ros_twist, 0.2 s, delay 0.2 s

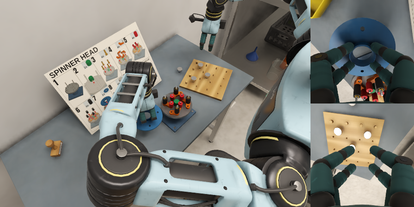R 415 -275 175, 0 0 -100, 27 -96 0, 24, tips 19 -20 131, 19 21 131, -19 20 131, -19 -20 131. L 452 137 124, 1 0 -100, 79 -61 1, 27, tips 19 21 130, 19 -21 130, -19 -21 130, -19 22 130. Base. Camera 184 406 739, 36 -44 -82, -82 -57 -5

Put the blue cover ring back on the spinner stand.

right_twist: {linear: {x: 0.000, y: 0.000, z: 0.000}, angular: {x: 0.00, y: 0.00, z: 0.00}}
right_gripper: {position: 0.025}
right_thumb: {thumb_x: 0.000, thumb_y: 0.000, thumb_z: 0.000}
right_index: {index_x: 0.000, index_y: 0.000, index_z: 0.000}
right_middle: {middle_x: 0.000, middle_y: 0.000, middle_z: 0.000}
right_ring: {ring_x: 0.000, ring_y: 0.000, ring_z: 0.000}
left_twist: {linear: {x: -0.090, y: -0.204, z: 0.043}, angular: {x: 0.00, y: -0.01, z: -0.45}}
left_gripper: {position: 0.012}
left_thumb: {thumb_x: 0.000, thumb_y: 0.000, thumb_z: 0.000}
left_index: {index_x: 0.000, index_y: 0.000, index_z: 0.000}
left_middle: {middle_x: 0.000, middle_y: 0.000, middle_z: 0.000}
left_ring: {ring_x: 0.000, ring_y: 0.000, ring_z: 0.000}
cmd_vel: {linear: {x: 0.000, y: 0.000}, angular: {z: 0.00}}
